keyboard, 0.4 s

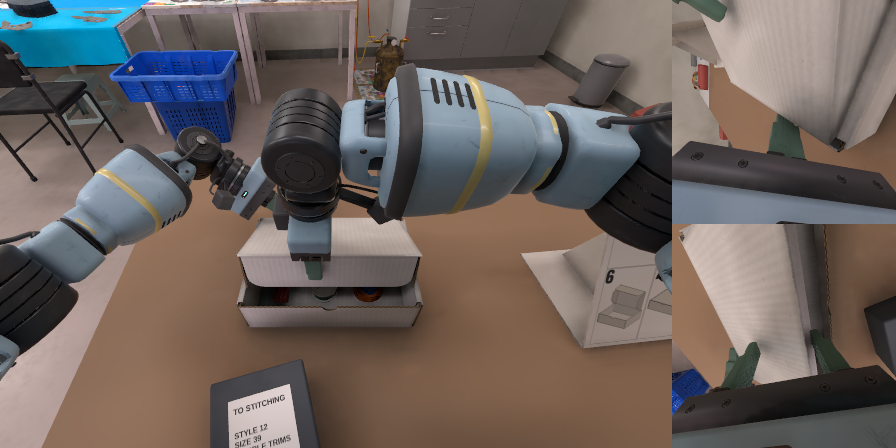R -29 355 281, -1 98 18, -1 18 -98, 68. L -75 422 415, 79 59 -14, -60 80 1, 0. Base. Head 0 47. Camera 494, 0 73 68, 100 0 0

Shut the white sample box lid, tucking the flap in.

R> a1 f29 s10 i2 x1
